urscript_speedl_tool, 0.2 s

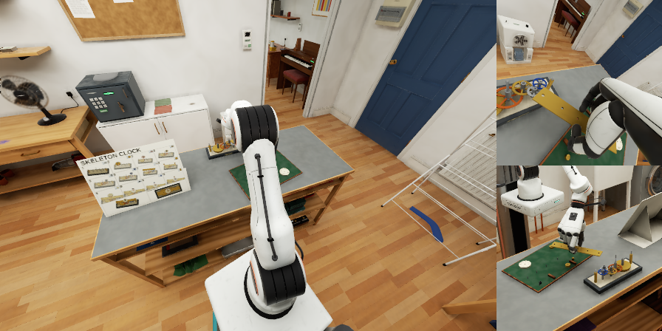R -12 663 804, -2 100 -1, 64 2 77, 20, tips 24 38 156, 24 94 157, 9 64 89, -15 61 79, -32 60 72. Camera 783, 0 72 70, 100 0 0

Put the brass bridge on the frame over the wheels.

speedl(in_tool([0.094, -0.006, -0.009, 0.00, -0.02, -0.70]), a=5)
rq_move(246)
set_thumb([0.000, 0.000, 0.000])
set_index([0.000, 0.000, 0.000])
set_middle([0.000, 0.000, 0.000])
set_ring([0.000, 0.000, 0.000])
set_little([0.000, 0.000, 0.000])
